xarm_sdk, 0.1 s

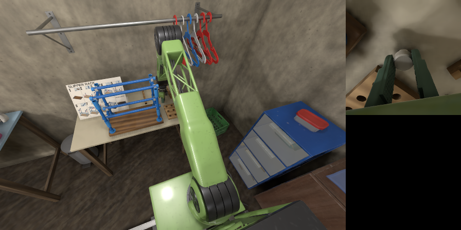R 934 -51 19, 0 0 -100, 86 -51 0, 28. Base. Camera 14 169 890, 62 -22 -75, -33 -95 0
arm.set_servo_cartesian([933.7, -50.6, 19.4, -180.0, -0.3, 59.2])
arm.set_gripper_position(229)
base.move(0.0, 0.0, 0.0)

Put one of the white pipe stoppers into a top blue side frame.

arm.set_servo_cartesian([933.7, -50.6, 40.4, -180.0, -0.3, 59.2])
arm.set_gripper_position(0)
